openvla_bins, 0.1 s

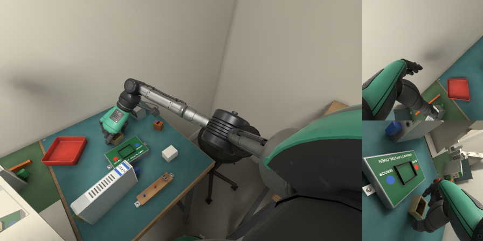R -258 61 630, -35 51 78, -47 63 -62, 42, tips 15 8 124, 15 86 125, 6 44 74, -10 40 66, -21 39 59. L -431 -79 326, -3 70 71, 52 62 -59, 96, tips 15 12 123, 21 -106 124, 4 -106 125, -13 -107 122, -28 -104 102. Base. Camera 525, 3 -70 -71

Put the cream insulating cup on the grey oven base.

128 128 128 128 128 128 92 128 130 128 128 126 128 128 128 128 128 128 128 128 128 128 128 128 128 128 128 128 255 128 128 128 128 128 128 128 128 128 128 128 128 128 128 128 128 128 128
